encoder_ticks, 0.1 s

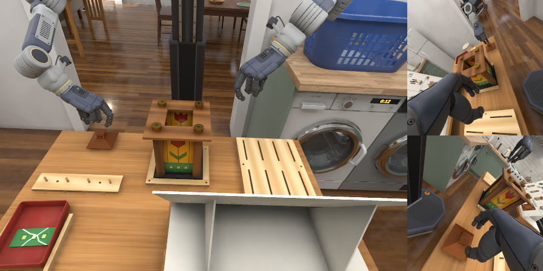R joints 83 55 -107 81 96 -68 -93, 362 -278 73, 0 0 -100, 2 100 0, 49, tips 15 15 124, 24 79 125, 6 79 125, -10 40 66, -21 39 59. L joints 81 67 -100 110 90 -61 -45, 379 202 217, 0 0 -100, -34 94 0, 31, tips 15 -24 124, 24 -70 125, 6 -70 125, -10 -41 66, -22 -39 60. Torso joints 755. Base. Camera 973 46 577, -74 4 -67, 0 100 6
2987,2675,826,2974,3136,1276,985,49,15,15,124,24,79,125,6,79,125,-10,40,66,-21,39,59,2966,2806,912,3300,3072,1351,1533,31,15,-24,124,24,-70,125,6,-70,125,-10,-41,66,-22,-39,60,755,0,0,2048

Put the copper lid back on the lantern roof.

2983,2658,821,2951,3127,1286,969,49,15,15,124,24,79,125,6,80,125,-10,40,65,-21,39,59,2967,2806,912,3300,3072,1351,1533,31,16,-24,124,24,-69,125,6,-70,125,-10,-41,65,-21,-39,60,755,0,0,2048
